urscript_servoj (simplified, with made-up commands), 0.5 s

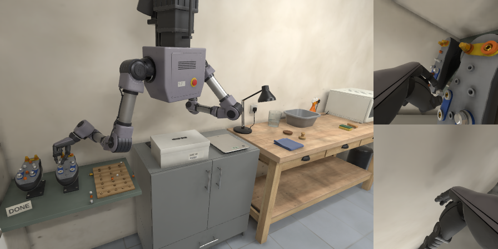R joints -46 18 139 42 64 -153, 237 -423 567, 2 -73 68, 82 40 41, 96, tips 15 -12 123, 26 105 124, 5 106 125, -16 106 122, -40 102 103. L joints -7 17 93 -36 -81 51, 354 517 206, -31 39 -86, -61 -78 -13, 3, tips 14 -34 124, 22 -59 125, 5 -45 62, -12 -43 56, -28 -40 51. Torso joints 658. Base. Camera -842 777 813, 65 -68 -34, -71 -70 3
right: servoj([-0.8109, 0.3086, 2.4342, 0.7319, 1.1189, -2.6624])
right: rq_move(0)
right: set_thumb([0.015, -0.012, 0.123])
right: set_index([0.026, 0.105, 0.124])
right: set_middle([0.005, 0.106, 0.125])
right: set_ring([-0.016, 0.106, 0.122])
right: set_little([-0.040, 0.102, 0.103])
left: servoj([-0.1234, 0.2989, 1.6202, -0.6203, -1.4165, 0.8893])
left: rq_move(247)
left: set_thumb([0.014, -0.034, 0.124])
left: set_index([0.022, -0.059, 0.125])
left: set_middle([0.005, -0.045, 0.062])
left: set_ring([-0.012, -0.043, 0.056])
left: set_little([-0.028, -0.040, 0.051])
set_torso([0.658])
set_base([0.000, 0.000, 0.0000])

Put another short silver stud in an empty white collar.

left: servoj([-0.1313, 0.2957, 1.5902, -0.6282, -1.3753, 0.9290])
left: rq_move(254)
left: set_thumb([0.018, -0.044, 0.121])
left: set_index([0.021, -0.049, 0.122])
left: set_middle([0.005, -0.045, 0.063])
left: set_little([-0.027, -0.040, 0.051])
